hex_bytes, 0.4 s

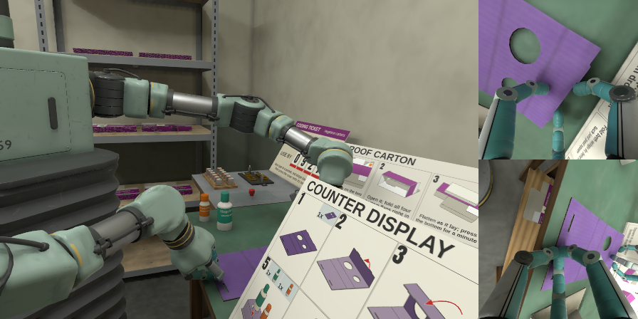R -45 398 601, 38 81 45, 87 -48 13, 0, tips 0 -7 145, 7 4 145, -5 4 144. L 208 393 701, -11 99 -4, 18 6 98, 45, tips 0 33 134, 22 -13 141, -29 -16 133. Base. Camera 413, 1 22 98, 100 -3 0

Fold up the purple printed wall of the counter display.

800800800800800800FFF8008527EE80080080080B7F37EC82A7ED7C979073180FA938008008008777C9838800800800800800800
